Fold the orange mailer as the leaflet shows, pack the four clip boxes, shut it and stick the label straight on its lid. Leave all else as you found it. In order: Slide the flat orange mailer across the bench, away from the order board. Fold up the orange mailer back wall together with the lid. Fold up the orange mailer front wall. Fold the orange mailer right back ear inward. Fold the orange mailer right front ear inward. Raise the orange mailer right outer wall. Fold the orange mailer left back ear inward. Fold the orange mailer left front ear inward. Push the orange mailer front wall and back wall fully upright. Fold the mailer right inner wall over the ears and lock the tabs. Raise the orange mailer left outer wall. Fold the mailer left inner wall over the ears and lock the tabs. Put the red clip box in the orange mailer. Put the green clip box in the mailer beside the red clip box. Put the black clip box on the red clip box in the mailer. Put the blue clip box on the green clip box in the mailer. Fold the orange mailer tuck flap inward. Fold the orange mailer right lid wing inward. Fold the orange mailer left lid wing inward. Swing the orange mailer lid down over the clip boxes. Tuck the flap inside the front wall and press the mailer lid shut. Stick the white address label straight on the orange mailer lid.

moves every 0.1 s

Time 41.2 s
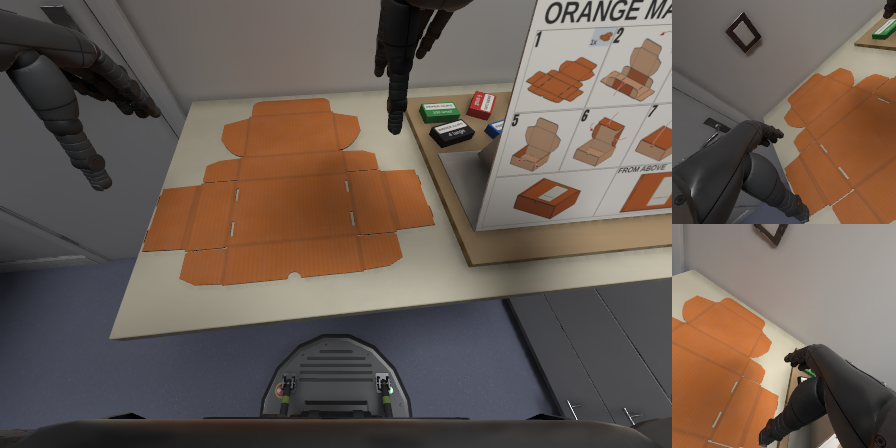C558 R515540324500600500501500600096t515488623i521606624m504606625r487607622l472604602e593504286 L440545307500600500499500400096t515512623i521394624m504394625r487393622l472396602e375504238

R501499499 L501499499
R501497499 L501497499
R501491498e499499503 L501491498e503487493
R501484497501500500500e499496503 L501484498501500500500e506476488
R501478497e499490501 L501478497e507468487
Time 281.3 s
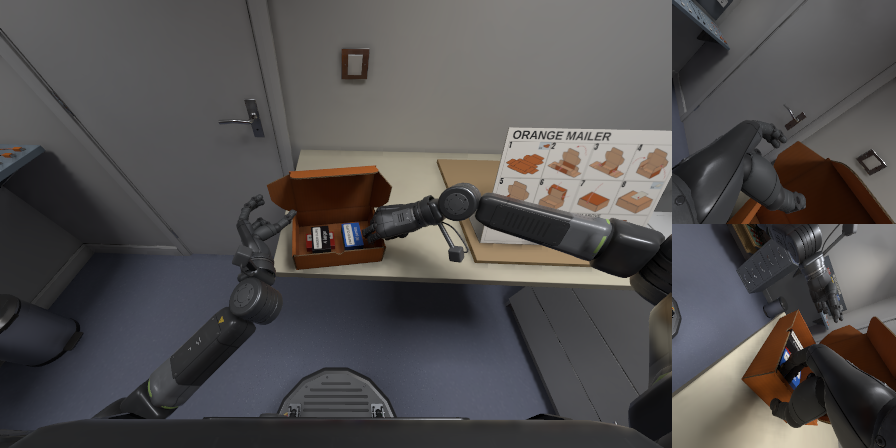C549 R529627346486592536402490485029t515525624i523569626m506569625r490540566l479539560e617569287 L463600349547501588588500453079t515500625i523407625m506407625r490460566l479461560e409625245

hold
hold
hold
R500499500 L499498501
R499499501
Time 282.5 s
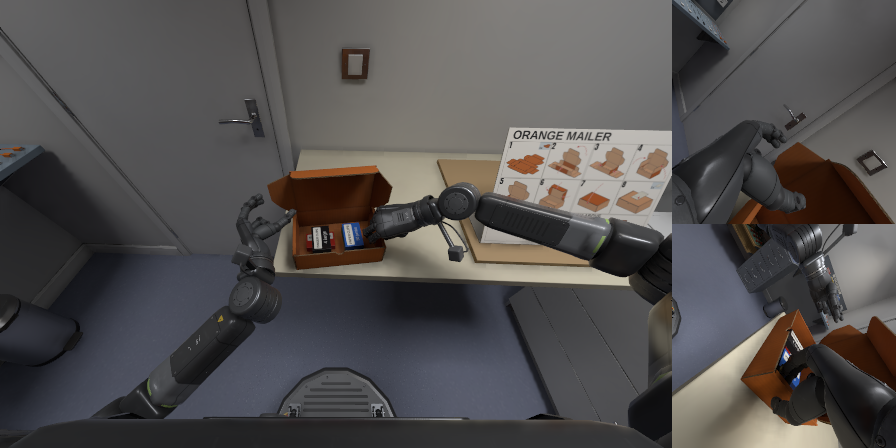C549 R529626347486592536402491485023t515527624i523565626m506566626r490540566l479539560e617569287 L463600350547501588588500453079t515500625i523407625m506407625r490460566l479461560e409625246

Rt500504500i500494499m500494499
Rt500501500m500497499
Rt501505498i500495499m500497499r500500499l500500499
Rt501514495i499492497m499494497r500500497l500500497
Rt502521492i498489496m499490495
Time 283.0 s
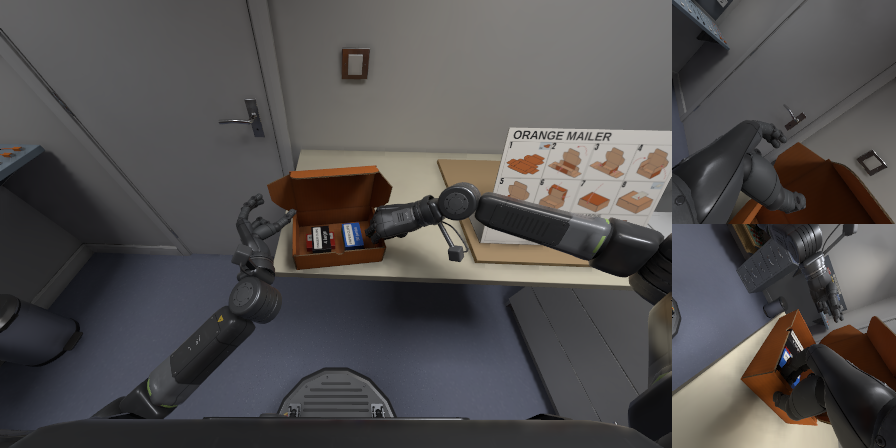C549 R529627347486592536402491485005t515536624i524556625m506556625r490540564l479539558e617569287 L463600350547501588588500453079t515500625i523407625m506407625r490460566l479461560e409625246

Rt502519492r500500497l501500497
Rt502519493r500500497l501501498
Rr500500497l501501498
Rt502518493r500500497l500500498
Rt502517494m500492497r500500497l500500498 L499499506
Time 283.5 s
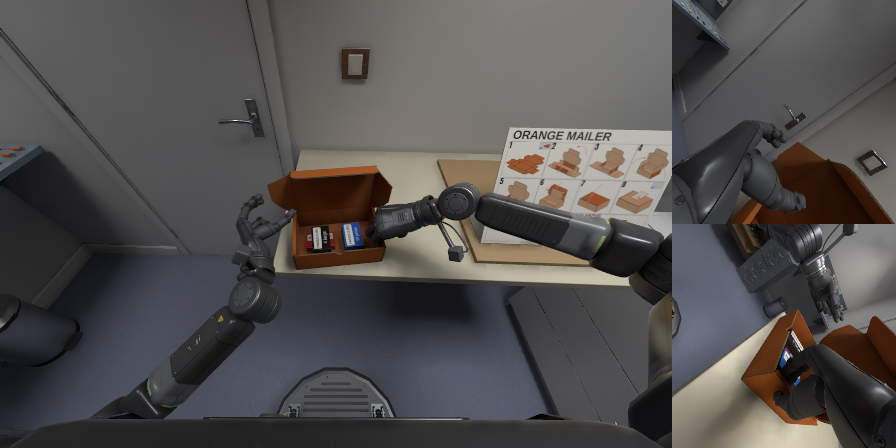C549 R529627347486592536402491485005t515536624i524556625m506556624r491540560l479540555e617569287 L463600350547501588588500453079t515500625i523407625m506407625r490460566l479461560e409625246

Rt501515494i498492497m500493497l500500498 L499499516
Rt501515495r499501498l500501498 L499499523500499500500
Rt501513495m499494497l500501498 L500500524e507500519
Rt501513496i499493498r500501499 L504500521500499500500e509500518
Rt501512496r500501499l500501499 L510499516e513502516
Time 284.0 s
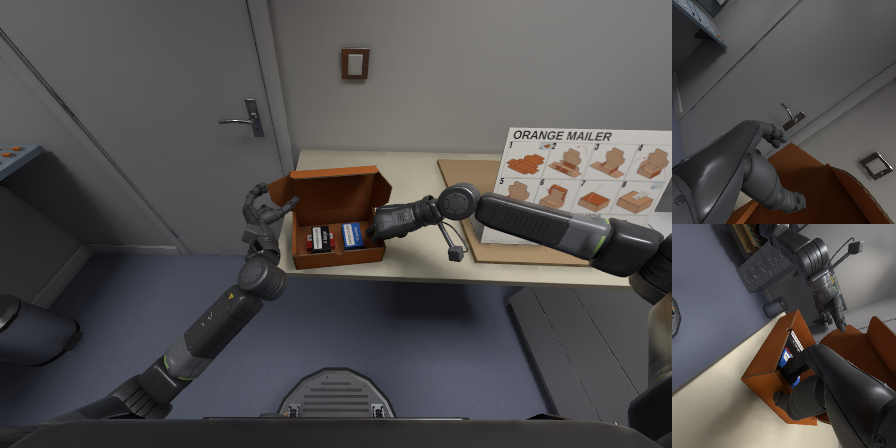C549 R529627347486592536402490485005t515536624i523556625m506556625r490541557l478541552e617569287 L464600360546501589589500454079t515500625i523407625m506407625r490460566l479461560e413625254

Rm500495497 L515499508500498500500e519505511
Rt501512496r500501499 L518499500500495500500e526507507
Rt501511496i498494497m500495498r500501499 L518500495500490500500e534509503
L515500491500486500500
Rm499496498r499501499 L516499489500484500500
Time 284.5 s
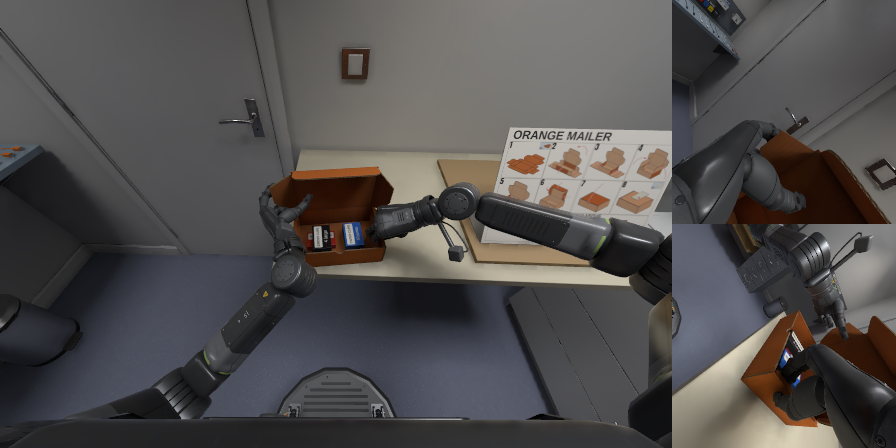C549 R529627347486592536402491485005t515535624i523555625m507555624r490542556l478542551e617569287 L471600361534501594594500466080t515500625i524404625m506407625r490460566l479461560e428629257

Rt501514496i499493498m499495498 L518499488500484500500i500503501
Rt501517494i499492497m499494497 L519499488500487500500i500504501
Rt502519493 L518499489i500505501
Rt501517494 L516500490500501500500i500505501
Rt501516494 L513500490500509500500i500505501
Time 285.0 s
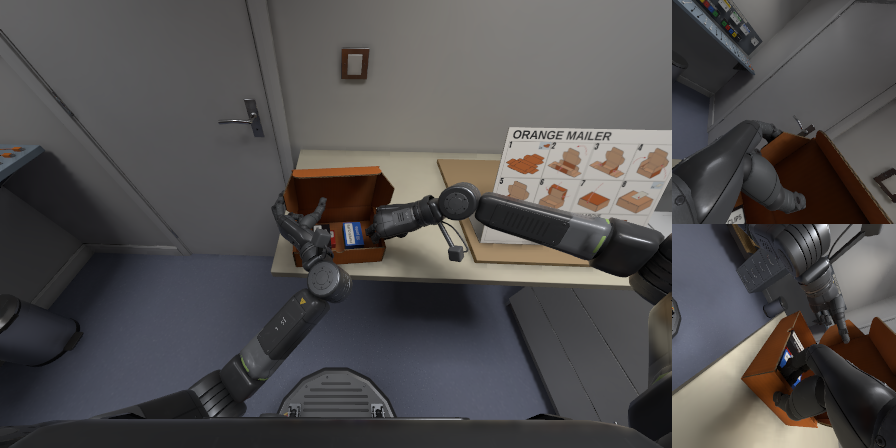C549 R529627347486592536402490485005t515535624i523555625m506555624r489543556l478542551e616569287 L480600355520501598598500480079t515500625i524406626m506406625r490460566l479461560e443631256

Rt501515495 L512499491500515500500i500504500e479501494
Ri499493497m500495497 L510499492501518500500e472499496
Rt501515495m500495498 L509499495501518500500i500504500e470498498
Ri499494498m500496498 L507500498500518499500m500502500
L505499500500515500500
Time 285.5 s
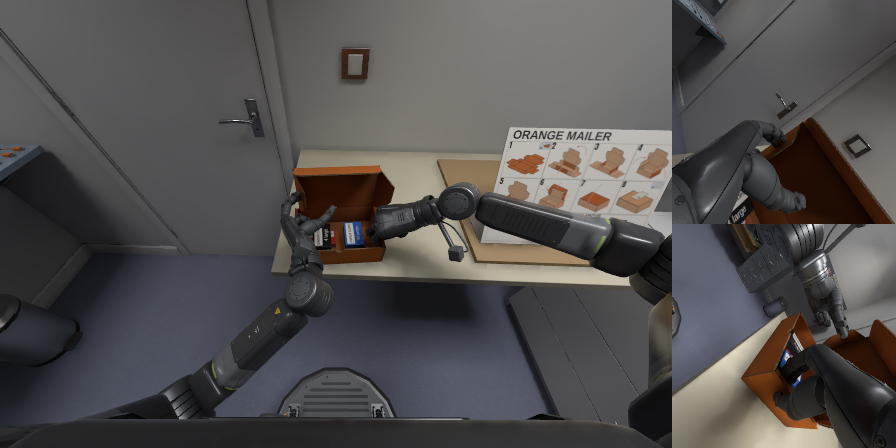C549 R529626347486592536402491485005t515535624i524556625m506555624r489543556l478542551e617569287 L487600352549500587587500451079t515500625i524407625m506406625r490460566l479461560e430630254

hold
Rt500513496 L500499500500502500500m500502501
hold
L499499500m500502500
Rt499512496m500496498
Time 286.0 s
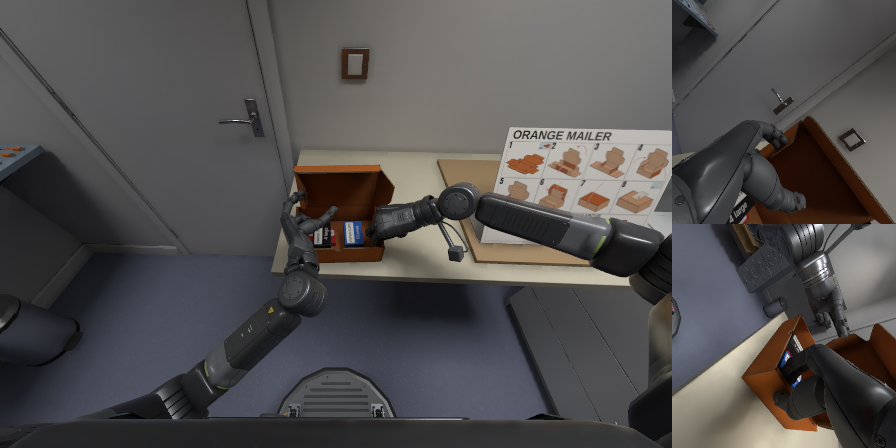C549 R529626347486592536402490485005t516536624i524556625m506555624r489543556l478542551e616569287 L487600352552500585585500448078t515500625i524408625m506407626r490460566l479461560e427630254

Rt500507498i499495499m500498499 L494499497500501500500t500496500i500506500m500504500
Rt500501500i500499500m500499500 L483499490500502500500i500505500m500505500
Rt500499500i500501500m500501500 L472499482500504500500t500496500i500499500m500499500e464493482
Rt500499500i500502500m500502500 L466499475500506500500t500496500i500498500m500498500e452488477
Rt500498500i500502500m500502500 L465498478499508502500t500496500i500504500m500503499l500500499e446481480
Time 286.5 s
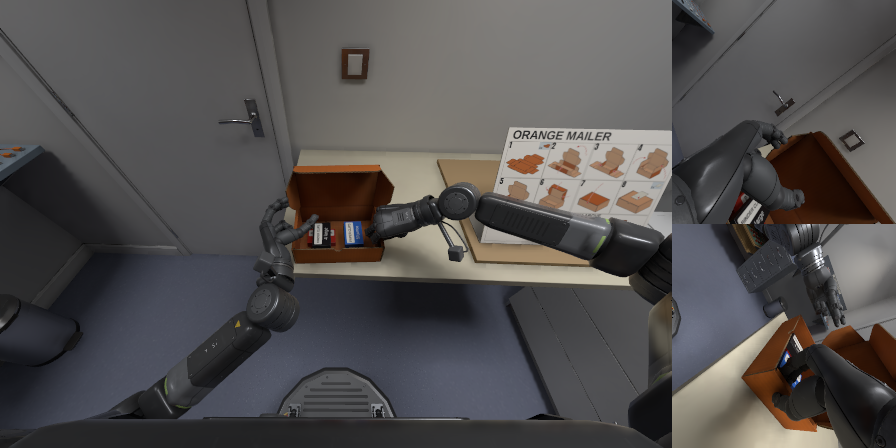C549 R529626347486592536402490485009t516534624i524558626m506557625r489543556l478542551e616569287 L478600346557501582582500443072t515495625i524410625m506408626r490460566l479461560e414627248

Rt500498500i500503500m500503500 L468496493496511506500t500493500i500507500m500507499r500500498l500500498e444472496
R500495498t500493500i500508500m500508500r500498502l500499502 L471493509494513509500t500492500i500507500m500507499r500500497l500500497e442463512
R500485495500503500500t500488500i500513500m500514501r500499504l501498503 L474493517494514511500t499500500i500499500m500500501r500500501l500500501e445456520
R501475491500505500500t499484500i500517500m500517501r501497505l501498505 L475493519494514513500t500504500m500499501r500500502e449451520
R502469488500506500500t499482500i500518500m500518500r500499506l500499504 L476492519495513513500e455447519
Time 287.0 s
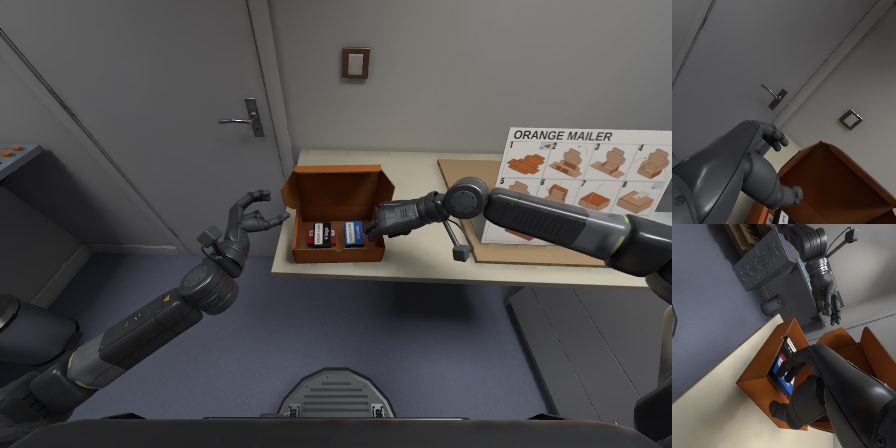C549 R529619344487592536401491490041t515519625i524575626m506574626r490540560l479540555e619566285 L463598349573521565565507424063t515492625i524414625m506414626r490460566l479461560e385607252

R503464491497506502500t500485500i499515500m500515500l500500502 L478490518495513513500e462446517
R507459499491505505500t500491500r500501503l500500502 L481488516496514513500
R511455506487503507500r500500502 L486486514497514513500
R512453510485501509500r500500502l501500502 L491483513498514514500
R513452510485501510500r500500502 L497479511499515514500
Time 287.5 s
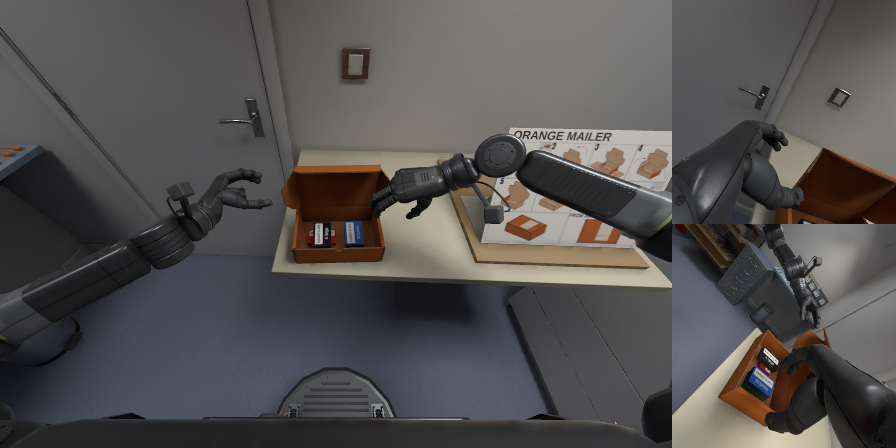C549 R533597344479596520402479499065t515507625i523586626m506586626r490540565l479540558e622559284 L456592357579543544541516410065t515493625i524413625m506414626r490460566l479461560e370581260

R513452510485500510500 L502476508499515513500
R514453511485500510500l500500501e495490508 L507473505500515512500
R512459513486500511500e493492510 L513470503502515511500
R510469517486499511500 L518467501503516511500
R506484522486498511500 L522467499504516511500
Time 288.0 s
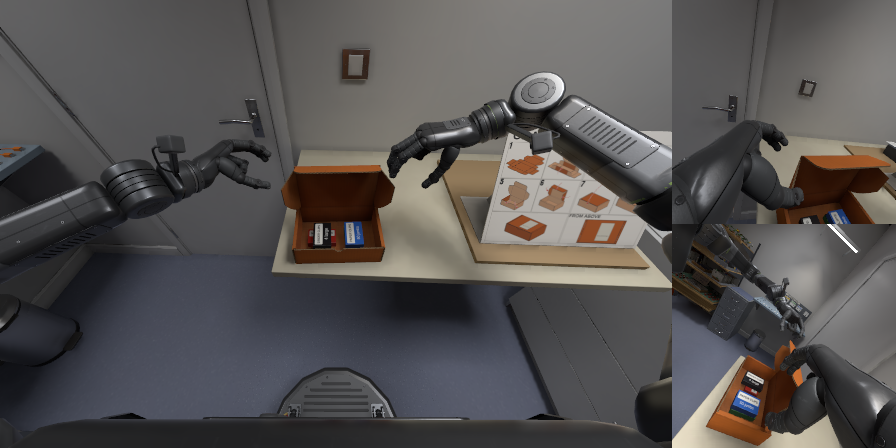C549 R539577351460592495408460506065t515507625i523586626m506586626r490540566l478540559e618556289 L461578358578558523511524404065t515493625i524413625m506414626r490460566l479461560e369564269

R503498527486498511500 L522468498504517510500
R501508531486498511500 L519473498505517509500
R499510528488498509500 L515478498505517509500
R499506515 L512485498506517508500
R500501503499500501500 L509487498507518507500
